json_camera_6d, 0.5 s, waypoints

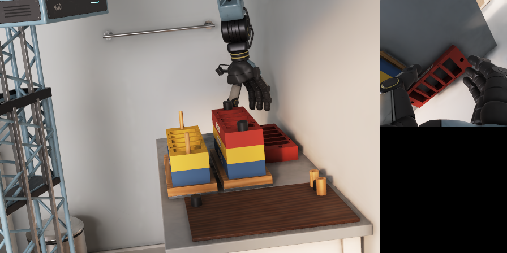R 194 -53 1938, 18 93 33, 64 -36 68, 106, tips 0 -66 176, 30 64 178, 0 63 178, -30 64 178. Base. Camera 537, -9 -97 -24
{"arm": {"position": [0.194, -0.053, 1.938], "rotation": [-0.749, -0.089, 0.656, 0.639, -0.360, 0.680], "gripper": 0.106, "thumb": [0.000, -0.066, 0.176], "index": [0.030, 0.064, 0.178], "middle": [0.000, 0.063, 0.178], "ring": [-0.030, 0.064, 0.178]}, "base": [0.000, 0.000, 0.000]}

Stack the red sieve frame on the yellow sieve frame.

{"arm": {"position": [0.231, -0.027, 1.886], "rotation": [-0.239, -0.208, 0.948, 0.952, -0.242, 0.187], "gripper": 0.106, "thumb": [0.000, -0.065, 0.176], "index": [0.030, 0.064, 0.178], "middle": [0.000, 0.063, 0.178], "ring": [-0.030, 0.063, 0.178]}, "base": [0.000, 0.000, 0.001]}
